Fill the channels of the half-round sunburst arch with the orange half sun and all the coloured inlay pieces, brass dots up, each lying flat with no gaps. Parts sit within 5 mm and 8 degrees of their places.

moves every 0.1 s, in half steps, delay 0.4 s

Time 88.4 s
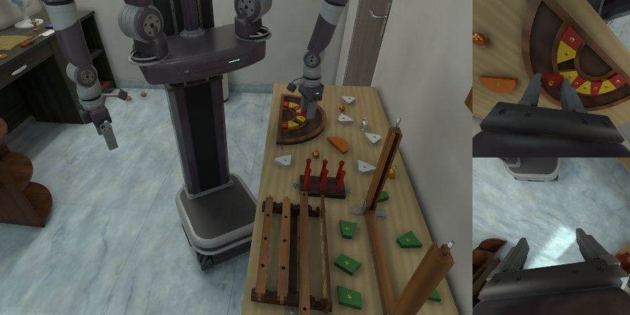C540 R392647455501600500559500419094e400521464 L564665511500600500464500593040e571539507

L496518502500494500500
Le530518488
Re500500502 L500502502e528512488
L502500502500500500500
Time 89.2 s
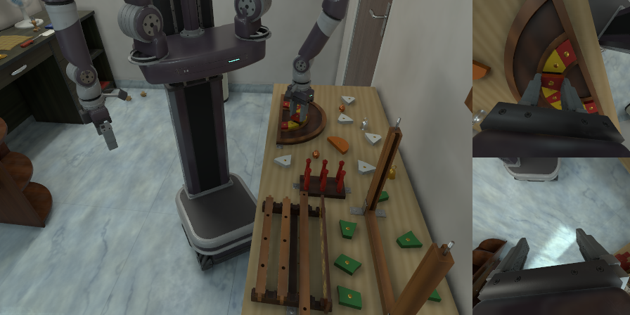C540 R392647455501600500559500419094e400521464 L558671516500600500434500575040e576548508

L496514506
L500518502
L502512498
L504504496
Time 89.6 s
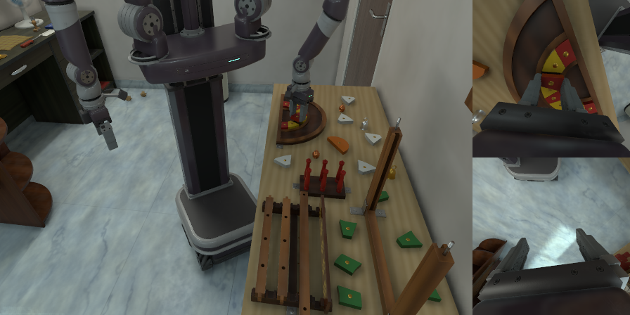C540 R392647455501600500559500419094e400521464 L557672516500600500433500575040e577549508

L504500496
L502500498
L500504500
L500506500
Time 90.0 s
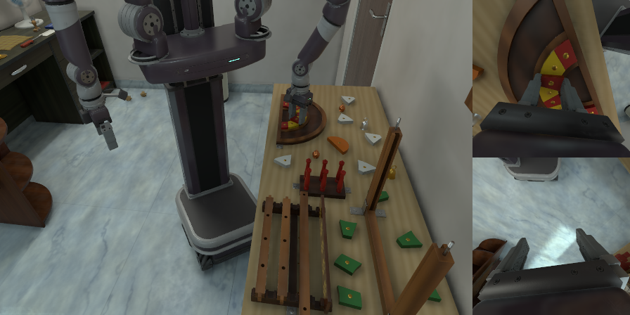C540 R392647455500600500559500419094e400521464 L557675516500600500433500575040e577553508

L500510502
L500514502
L500516502
hold
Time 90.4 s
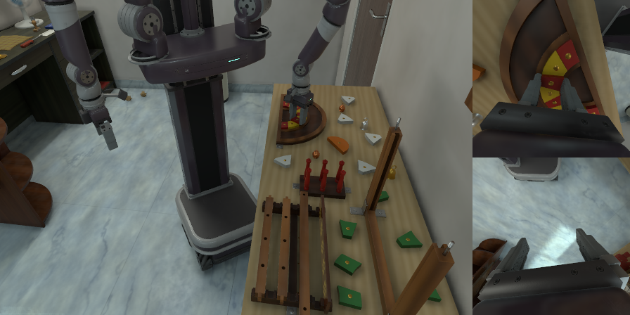C540 R392647455501600500559500419094e400521464 L558675516500600500433500575040e577553507

hold
L500506502
L500498502
hold
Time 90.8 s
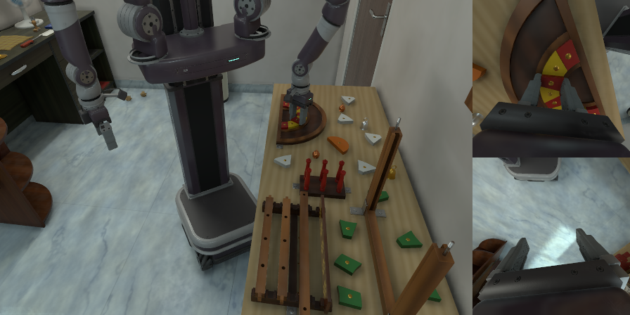C540 R392647455501600500559500419094e400521464 L558675516501600499434502575040e578553508

L500500500500498502500
L500504502
L500508502
L498512502
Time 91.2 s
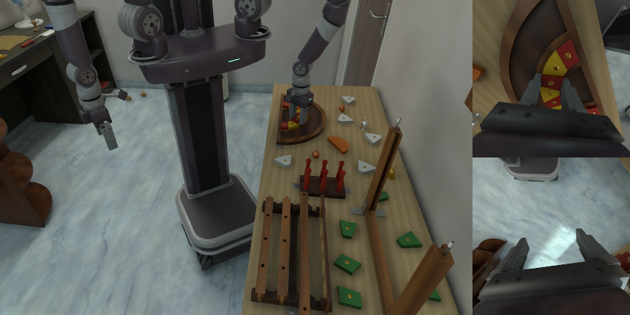C540 R392647455501600500559500419094e400521464 L558675516500600500433500575040e577553508

L498514502
L498514502
hold
L498514502502500504500
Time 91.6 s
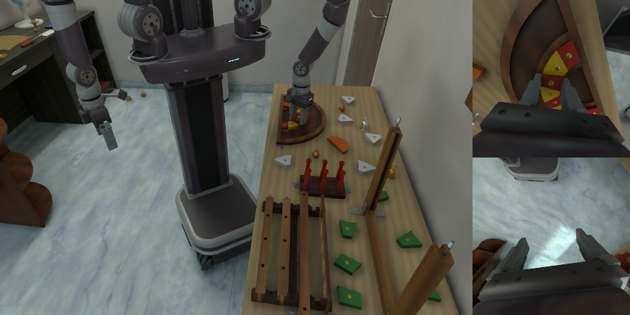C540 R392647455501600500559500419094e400521464 L558675516501600499433501574040e577553508

hold
hold
L498510502
L498504502
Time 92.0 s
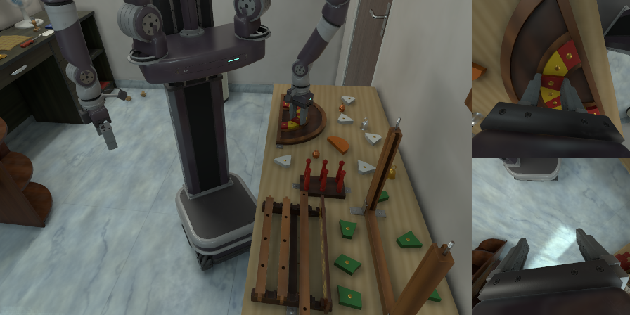C540 R392647455501600500559500419094e400521464 L558675516501600499433502574040e577553508

L498496502
L498486502
L498480500500500500500
L498480500
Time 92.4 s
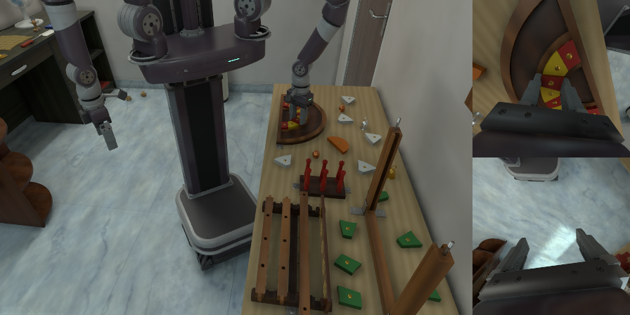C540 R392647455501600500559500419094e400521464 L558675516501600500433501574040e577553507

L500486500
hold
hold
hold
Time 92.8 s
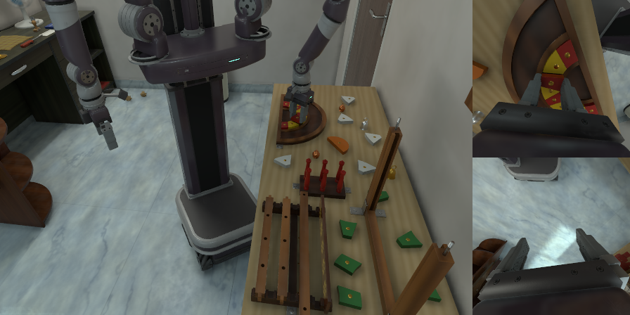C540 R392647455500600500559500419094e400521464 L558673516500600500433500574040e577550508

hold
hold
L500500500
hold
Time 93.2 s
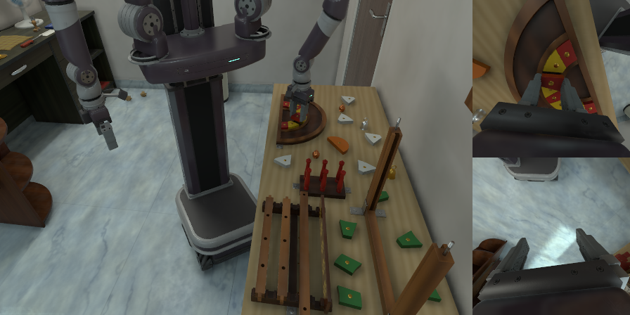C540 R392647455501600500559500419094e400521464 L558671516500600500433500574040e576548508

hold
L494506508
L490510514
L492514512500502500500
L498516504
L502512496
L506504492
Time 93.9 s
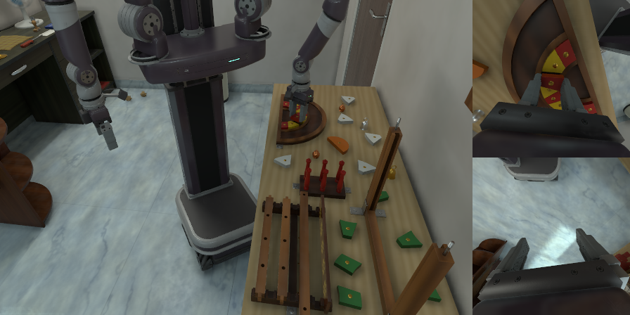C540 R392647455501600500559500419094e400521464 L557673517500600500433500574040e577550509

L508500492
L506502494
L502506498
L500508500
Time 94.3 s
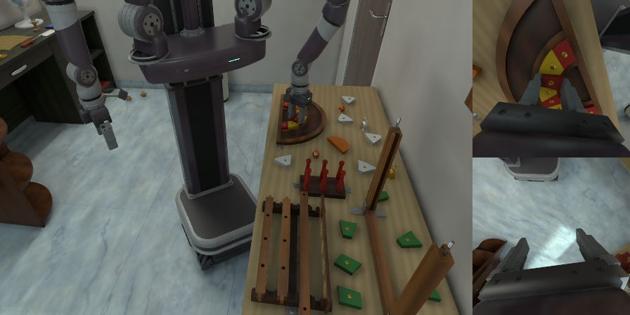C540 R392647455501600500559500419094e400521464 L557675517500600500434500575040e577553508

L500512500
L500516500
hold
L500516500
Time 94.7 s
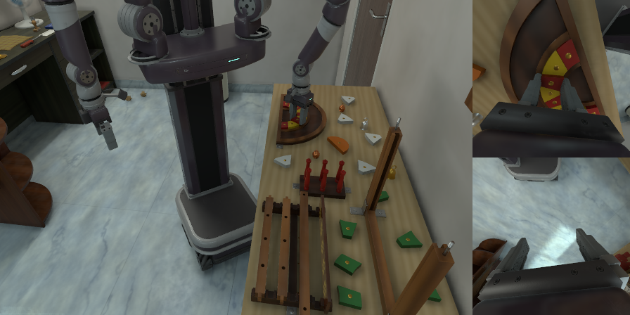C540 R392647455501600500559500419094e400521464 L558675516500600500433501575040e577553507

hold
hold
L500508502
L500500502
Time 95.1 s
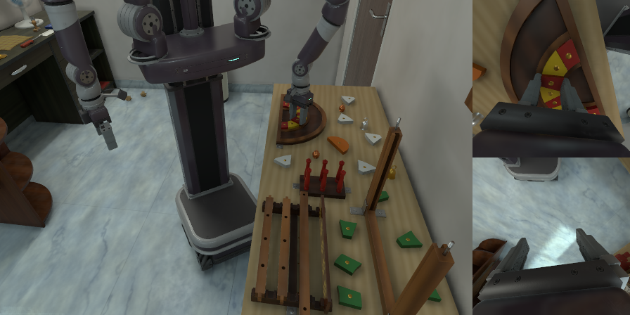C540 R392647455501600500559500419094e400521464 L558675516501600499433502575040e577553508

hold
hold
L498504502
L498508502
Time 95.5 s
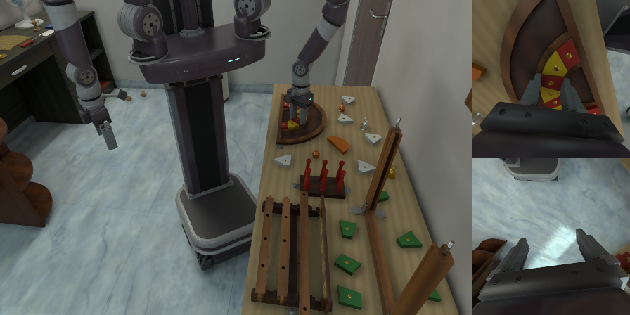C540 R392647455501600500559500419094e400521464 L558675516501600499434501575040e577553508

L498512502
L498516502
hold
L498516502
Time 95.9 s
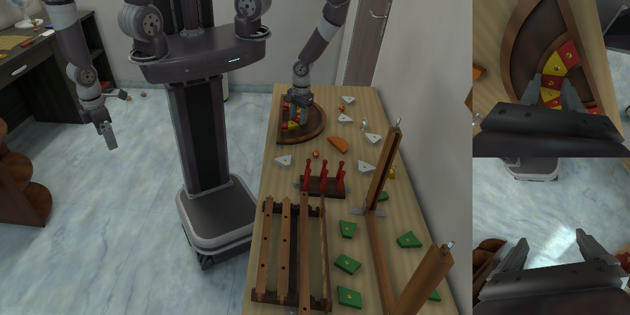C540 R392647455501600500559500419094e400521464 L558675516501600500434501575040e577553508

hold
hold
L498512502
L498506502
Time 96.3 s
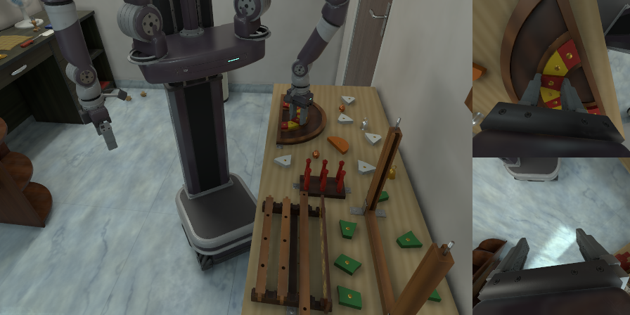C540 R392647455501600500559500419094e400521464 L558675516502600499434502575040e577553508

L498498502
L498488502
L500480500500500500500
L498478500
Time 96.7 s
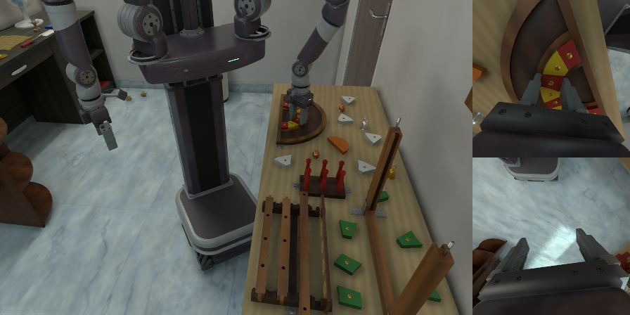C540 R392647455501600500559500419094e400521464 L558675516502600499434501575040e577553507

hold
L500496502
hold
hold
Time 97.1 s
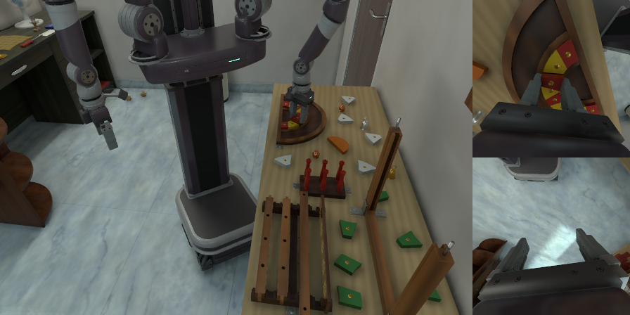C540 R392647455500600500559500419094e400521464 L558672516500600500434500575040e576549508

L490502510
L482504520
L486506516
L494506506500500502500
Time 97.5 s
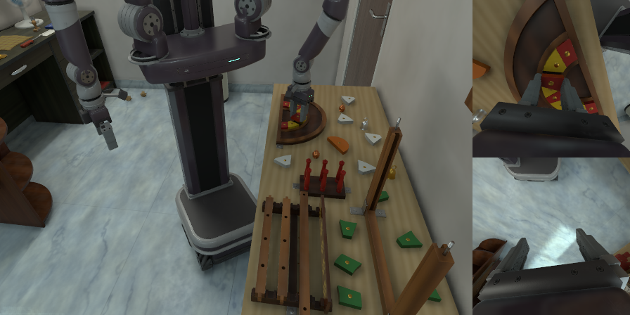C540 R392647455501600500559500419094e400521464 L558672516500600500434500575040e576549508

L500510500
L502514500
L502512498
L506504494
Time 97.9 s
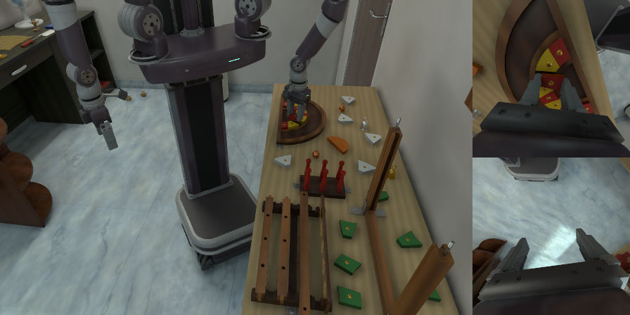C540 R392647455501600500559500419094e400521464 L555673519500600500434500575040e577551510

L508500492
L506500492
L506502492
L506502492
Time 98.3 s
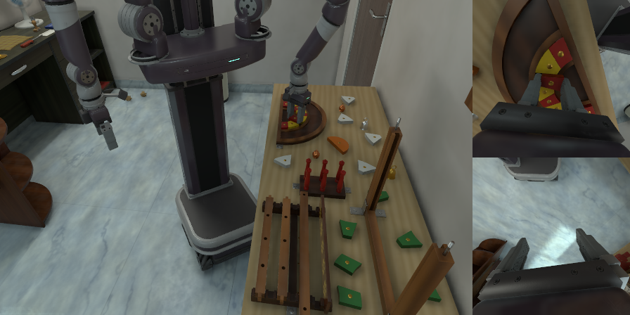C540 R392647455501600500559500419094e400521464 L556675518500600500434500575040e578553510

L504506496
L502510498
L502514500
L500516500
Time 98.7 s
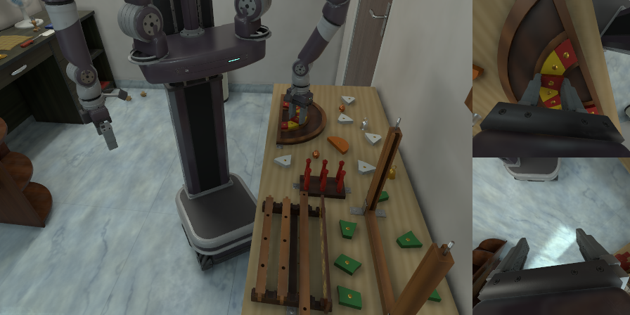C540 R392647455501600500559500419094e400521464 L558675516500600500434500575040e577552508

L500518500
hold
hold
L500516502
